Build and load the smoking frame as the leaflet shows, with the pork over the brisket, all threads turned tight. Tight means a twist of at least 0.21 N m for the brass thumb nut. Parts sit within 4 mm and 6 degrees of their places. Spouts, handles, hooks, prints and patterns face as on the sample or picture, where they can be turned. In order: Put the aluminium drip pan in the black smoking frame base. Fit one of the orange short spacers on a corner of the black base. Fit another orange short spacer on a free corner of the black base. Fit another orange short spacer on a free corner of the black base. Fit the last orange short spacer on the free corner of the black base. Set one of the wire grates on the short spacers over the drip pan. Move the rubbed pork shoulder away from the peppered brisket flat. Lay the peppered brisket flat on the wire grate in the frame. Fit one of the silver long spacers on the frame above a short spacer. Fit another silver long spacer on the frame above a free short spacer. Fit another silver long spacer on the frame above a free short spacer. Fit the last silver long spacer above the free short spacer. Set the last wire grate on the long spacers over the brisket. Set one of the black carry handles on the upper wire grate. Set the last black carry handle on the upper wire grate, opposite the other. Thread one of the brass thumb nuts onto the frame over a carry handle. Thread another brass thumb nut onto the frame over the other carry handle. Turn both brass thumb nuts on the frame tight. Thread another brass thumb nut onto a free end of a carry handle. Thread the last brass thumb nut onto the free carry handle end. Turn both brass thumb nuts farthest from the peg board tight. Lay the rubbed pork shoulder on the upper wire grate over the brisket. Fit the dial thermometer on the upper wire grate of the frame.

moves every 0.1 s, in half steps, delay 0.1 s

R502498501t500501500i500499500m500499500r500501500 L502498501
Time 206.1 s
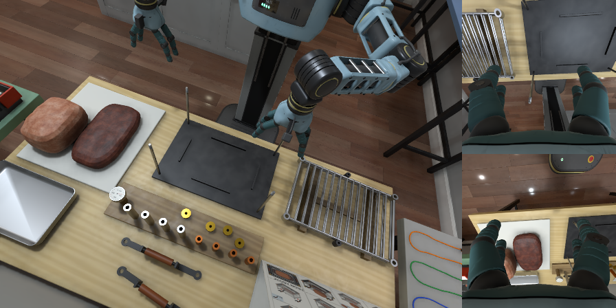C560 R456628416500600500592500461111t519434631i519566631m481566631r481434631e439584490 L551626334500600500408500539112t519566631i519434631m481434631r481566631e619586367

R495500503500504500500t500512500i500488500m500488500r500512500
R483502501499512497500
R458508501497530495500t500511499i500489499m500489499r500511499 L503500503
R429512499494550492500t500511499i500490499m500490499r500510499
R401518501491568489500t500512500i500489500m500489500r500511500
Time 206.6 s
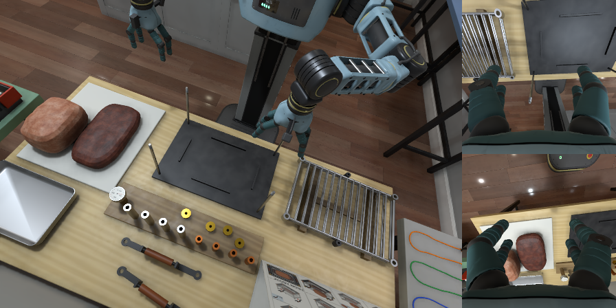C560 R450629415502600499587497450085t519450631i519552631m481552631r481449631e439584491 L551626334500600500408500539112t519566631i519434631m481434631r481566631e619586367

R382522501487580487500t500513500i500488500m500488500r500512500
R371524501485586489500t500513500i500488500m500488500r500512500
R365524501484590491500t500512500i500488500m500488500r500512500
R365524501484592492500t500512500i500488500m500488500r500512500
R365524501481594494500t500512500i500488500m500488500r500512500
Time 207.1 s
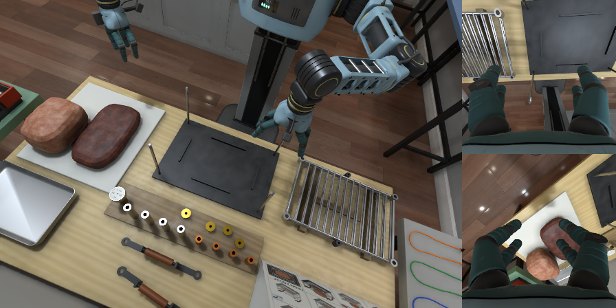C560 R427633415507599488547486413048t519470631i519534631m481534631r481466631e440585496 L551626334500600500408500539112t519566631i519434631m481434631r481566631e619586367

R365524501480594496500t500510500i500488500m500488500r500512500
R365524499479594499500t500505500i500489500m500489500r500511500
R365524499480594502500t500503500i500495500m500495500r500506500
R367524500480592504500i500498499m500498499r500502499
R372524499481590506500t500506499i500493498m500493498r500507498
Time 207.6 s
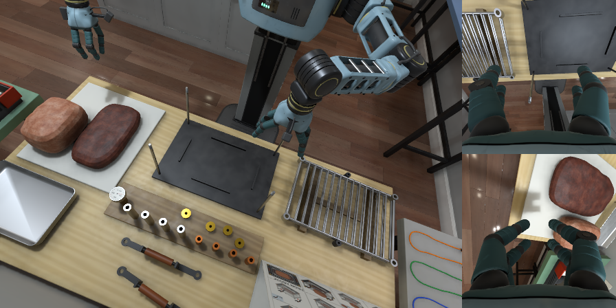C560 R400639414498596474488474404026t519479631i519522631m481522631r481478631e440586495 L551626334500600500408500539112t519566631i519434631m481434631r481566631e619586367

R378522499480586508500t500501500i500499500m500499500r500501500
R397520499484574509500t500503499i500494499m500494499r500506499
R420514499489558509500t500498501i500501501m500501501r500499501
R450508498492536506500
R475502498496520505500
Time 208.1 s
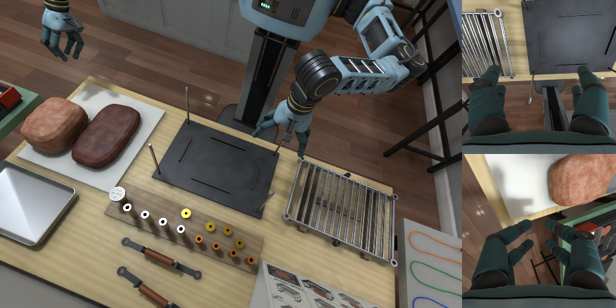C560 R380642414481593470449464422021t519481631i519519631m481519631r481482631e439588491 L551626334500600500408500539112t519566631i519434631m481434631r481566631e619586367

Rt500499500r500498500
R500498500
hold
hold
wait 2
R506496502
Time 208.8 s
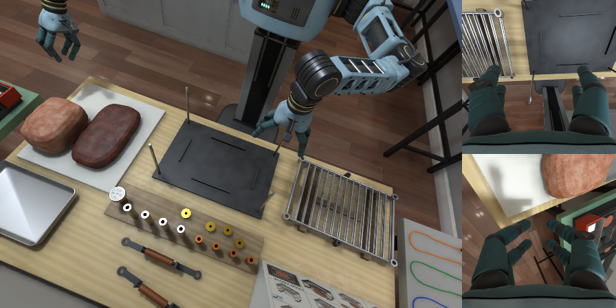C560 R379643413478593470446463424023t519480631i519520631m481520631r481480631e439588490 L551626334500600500408500539112t519566631i519434631m481434631r481566631e619586367

hold
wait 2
R504496501
B503500502
B511498508
L503500499 B522497517
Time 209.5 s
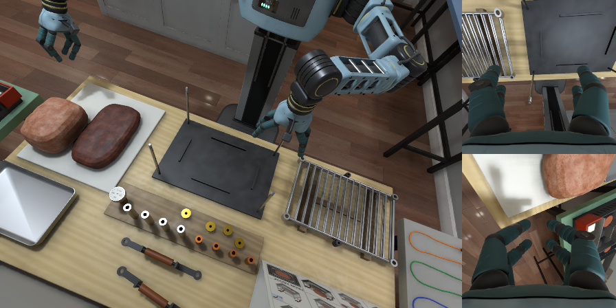C560 R379642413478593470447463424023t519480631i519520631m481520631r481480631e438588488 L552625334500600500408500539112t519566631i519434631m481434631r481566631e619586366

B533495526
B542495532
B548494537
B552494540
B554493542
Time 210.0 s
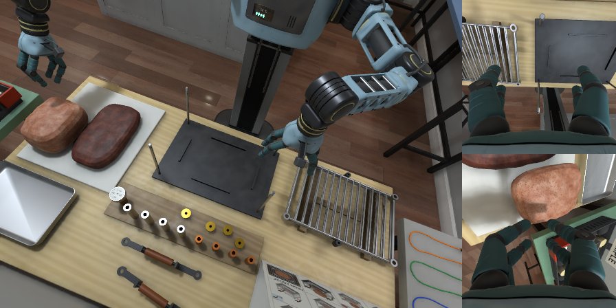C560 R377643375482593468455463419023t519480631i519520631m481520631r481480631e427588454 L557626315501600500404500529112t519566631i519434631m481434631r481566631e621586354

B553494541
B549494538
B542495533
B534495526
B524497518
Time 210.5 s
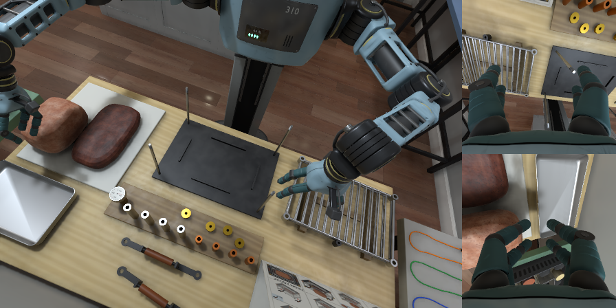C560 R380643328486593466466463413023t519480631i519520631m481520631r481480631e419588416 L566626293500600500401500516112t519566631i519434631m481434631r481566631e625586341

B512498510
hold
hold
hold
hold
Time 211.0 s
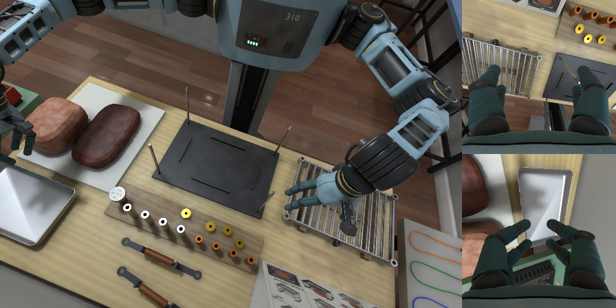C560 R382642321487593465468463413023t519480631i519520631m481520631r481480631e419588411 L569625290500600500401500513112t519566631i519434631m481434631r481566631e625586340

hold
hold
hold
hold
R503510503
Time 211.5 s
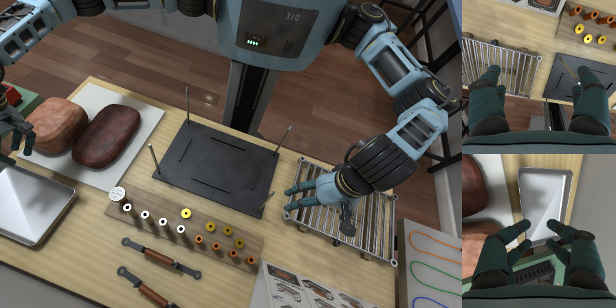C560 R382642320487593465468463413023t519480631i519520631m481520631r481480631e419588411 L569626290500600500401500513112t519566631i519434631m481434631r481566631e625586339

R502528501
R500556500
R498576499
R497576501
R499562502
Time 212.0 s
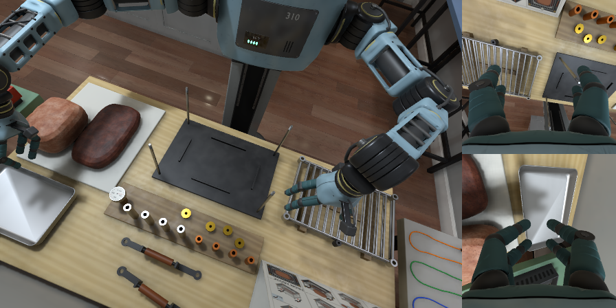C560 R381651320487593465468463413023t519480631i519520631m481520631r481480631e419590409 L569626289500600500401500513112t519566631i519434631m481434631r481566631e625586339

R501538503
hold
R501506503
hold
hold
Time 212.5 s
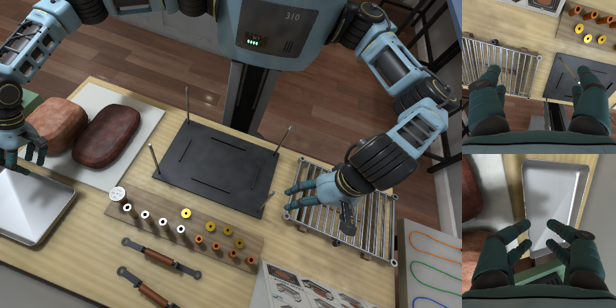C560 R381657320487593465468463413023t519480631i519520631m481520631r481480631e419591408 L569626289500600500401500513112t519566631i519434631m481434631r481566631e625586339

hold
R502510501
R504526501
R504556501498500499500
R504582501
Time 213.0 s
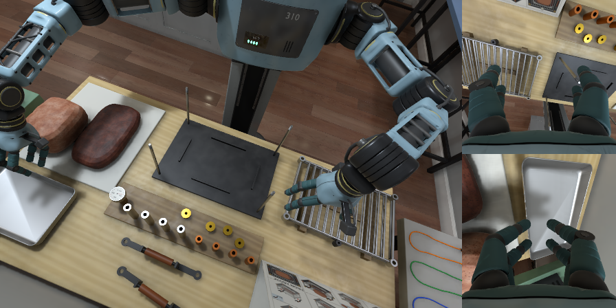C560 R381661320487593465468463413023t519480631i519520631m481520631r481480631e420592407 L569626290500600500401500513112t519566631i519434631m481434631r481566631e625586339

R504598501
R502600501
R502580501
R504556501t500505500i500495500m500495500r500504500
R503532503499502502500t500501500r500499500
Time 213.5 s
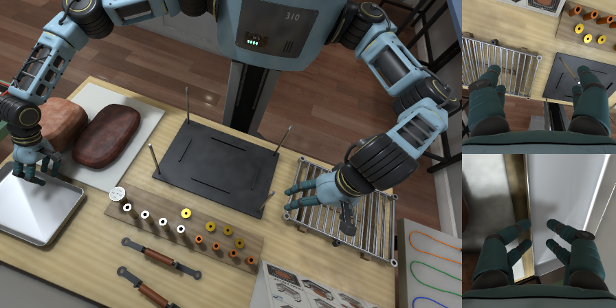C560 R381678320488593464468462413021t519481631i519519631m481519631r481480631e422599403 L569626289500600500401500513112t519566631i519434631m481434631r481566631e625586339

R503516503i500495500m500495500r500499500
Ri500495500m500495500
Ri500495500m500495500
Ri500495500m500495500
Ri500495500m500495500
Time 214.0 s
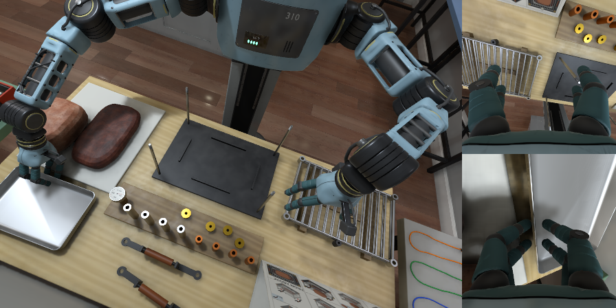C560 R381680320487593464468462413013t519481631i519511631m481511631r481480631e422600402 L569626289500600500401500513112t519566631i519434631m481434631r481566631e625586339

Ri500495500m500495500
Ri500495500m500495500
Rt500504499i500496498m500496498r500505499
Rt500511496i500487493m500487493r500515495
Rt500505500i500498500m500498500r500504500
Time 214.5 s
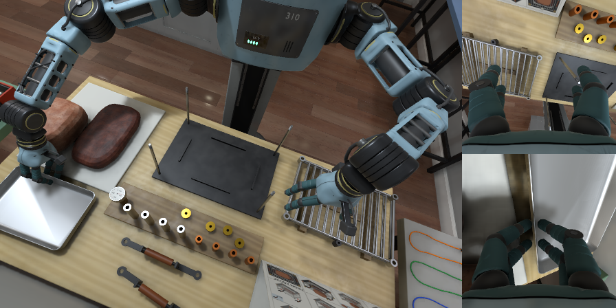C560 R381680320487593464468462413001t519485630i519503629m481503629r481485630e422600402 L569626289500600500401500513112t519566631i519434631m481434631r481566631e625586339

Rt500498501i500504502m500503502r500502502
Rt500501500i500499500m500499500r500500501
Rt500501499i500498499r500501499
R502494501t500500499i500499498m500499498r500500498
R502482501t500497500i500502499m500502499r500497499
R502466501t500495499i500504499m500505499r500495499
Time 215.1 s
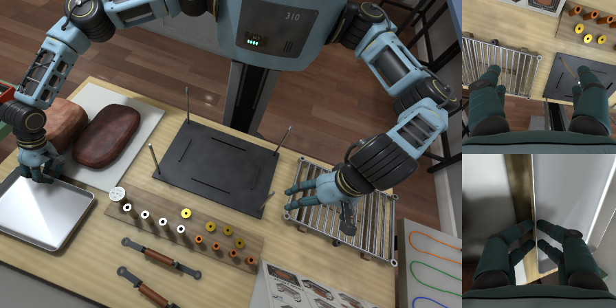C560 R381680320487593465468462413003t519484630i519504629m481504629r481485630e422600402 L569626289500600500401500513112t519566631i519434631m481434631r481566631e625586339

R503440503t500494500i500514501m500514501r500493501
R503420503t500497500i500514501m500513501r500496501
R503406503t500500501i500511501m500510501r500499501
R503402505i500506501m500505501
R503414505m500503501
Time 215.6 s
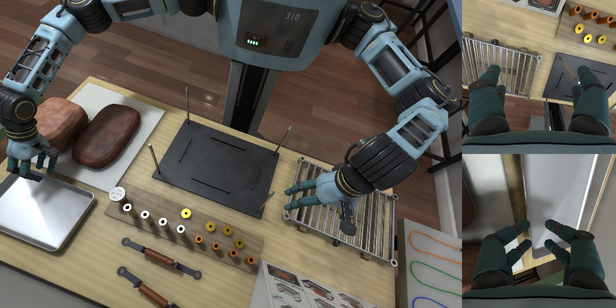C560 R381666320487592464468462413022t519480631i519518630m481518630r481480630e420594407 L569626290500600500401500513112t519566631i519434631m481434631r481566631e625586339

R503432503r500500501
R504456501
hold
hold
R501496503
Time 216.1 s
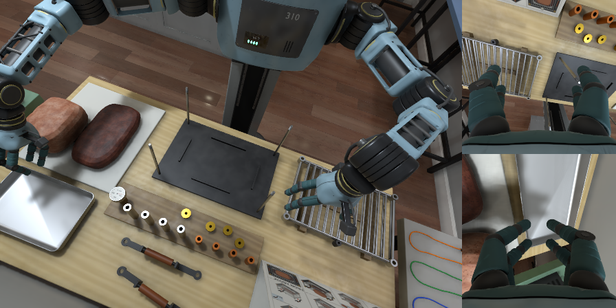C560 R381658320487593464468462413022t519480631i519519631m481520631r481480631e419592409 L569626289500600500401500513112t519566631i519434631m481434631r481566631e625586339

hold
hold
R515498499
R529498495500498500500
R556498489
R575496485e498494499
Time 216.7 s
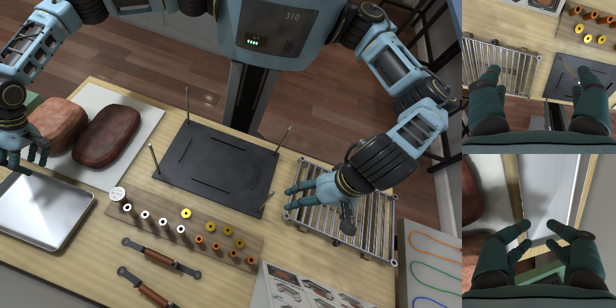C560 R384658319487593464468462413022t519480631i519519631m481520631r481480631e419592409 L569626289500600500401500513112t519566631i519434631m481434631r481566631e625586339

R577496484500498500500e499492497
R563496487
R540498492
hold
hold
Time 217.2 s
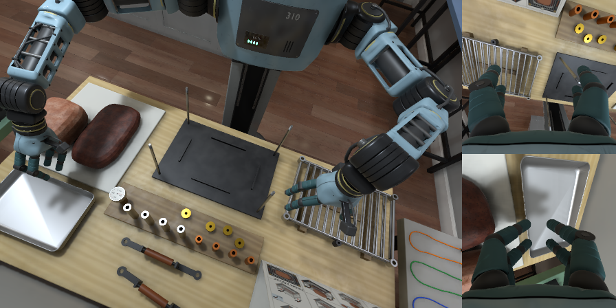C560 R395657317487593464469462413022t519480631i519519631m481520631r481480631e419591410 L569626289500600500401500513112t519566631i519434631m481434631r481566631e625586339

hold
hold
R504510501
R504526501
R504556501
R504582499
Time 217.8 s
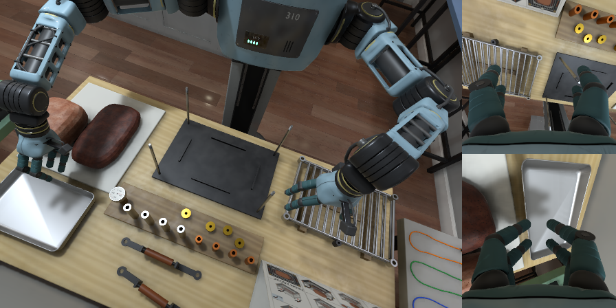C560 R395661316487593464469462413022t519480631i519519631m481520631r481480631e419591409 L569626290500600500401500513112t519566631i519434631m481434631r481566631e625586339

R506600500
R504600501
R504580501
R503556503500500500500t500504500i500496500m500495500r500506500
R503532503
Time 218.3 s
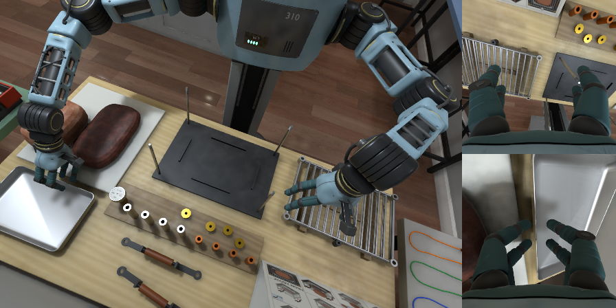C560 R396679316488593465469463413019t519482631i519518631m481518631r481482631e421597404 L569626289500600500401500513112t519566631i519434631m481434631r481566631e625586339

R503516503t500504500i500496500m500495500r500506500
Rt500504500i500496500m500495500r500506500
Rt500504500i500496500m500495500r500506500
Rt500504500i500496500m500495500r500506500
Rt500504501i500496501m500495500r500506500
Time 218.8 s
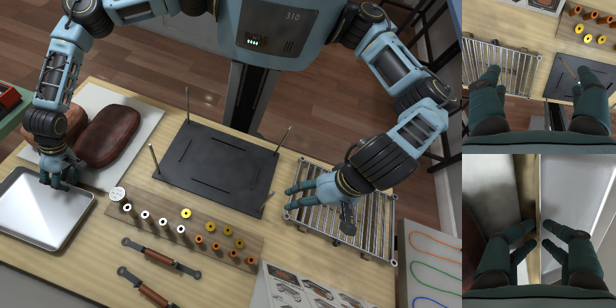C560 R396680316488593465469463413007t519488631i519512631m481510631r481491631e422598404 L569626289500600500401500513112t519566631i519434631m481434631r481566631e625586339

Rt500504501i500496501m500495500r500506500
Rt500505500i500495500m500497500r500501500
Rt500506499i500494499m500500499
Rt500505498i500493497m500492497r500509496
Rt500512494i500482491m500480490r500522489
Rt500518489i500472482m500470482r500530481
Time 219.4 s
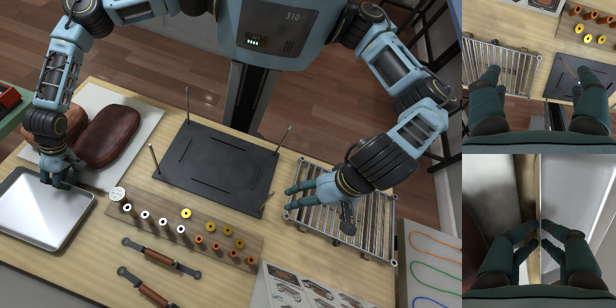C560 R396680316488593465469463413000t519493631i519509631m481509631r481493632e422598404 L569626289500600500401500513112t519566631i519434631m481434631r481566631e625586339

R502496501t500519488i500470480m500468479r500531479 L501500503500498500500t500494500i500506500m500506500r500494500
R504482501 L492502497502486501500t500488500i500512500m500512500r500488500
R506462502 L482506492504468499500t500488500i500512500m500512500r500488500
R514434503t500517490 L463512484508442501500t500489500i500511500m500511500r500489500
R526410504 L449518477510418501500t500489500i500511500m500511500r500489500
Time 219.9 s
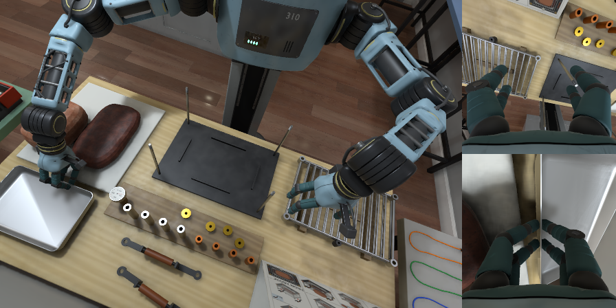C560 R396676316488593465469463413000t519495630i519508631m481508631r481495631e421597405 L566627288500600502400500500090t519552631i519447631m481447631r481553631e622586338

R539394504 L440524472511402504500t500489500i500511500m500511500r500489500
R549384506 L438530471511394504500t500489500i500511500m500511500r500489500
R553382505 L438534471513392506500t500489500i500511500m500511500r500489500
R555380506 L439536473510392508500t500489500i500511500m500511500r500489500
R555382506 L441538474509390511500t500488500i500511500m500511500r500489500
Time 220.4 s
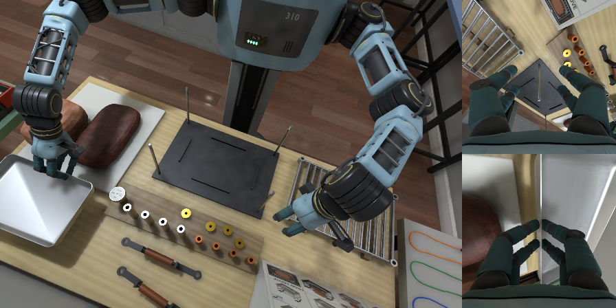C560 R405654317488593465469463413000t519495630i519508631m481508631r481495631e419590412 L553633282493599509426501433053t519533631i519464632m481464632r481536631e607588336

R557382506 L443542475506390513500t500488500i500512500m500512500r500488500
R559384507 L445546475506390515500t500494500i500512500m500512500r500488500
R563386508 L447548476504390514500t500495500i500506500m500506500r500494500
R566390510 L448552478501390515500t500498499i500502499m500502499r500498499
R573394514 L448554478499390515500t500494498i500507498m500507498r500493498
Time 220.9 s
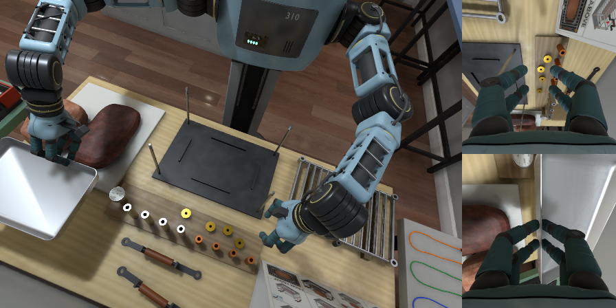C560 R416633318488593465469463413000t519495630i519508631m481508631r481495631e418586414 L542642277480598502490500401031t519523631i519475631m481475631r481525631e600592337

R583400517 L449556481497392516500t500499500i500502500m500502500r500498500
R590408522 L451558482497392516500
R597420524e501484485 L453560482494392517500t500502501e494526504
R604430529 L455560483493394515500e482538511
R612442531 L460552487492408512500
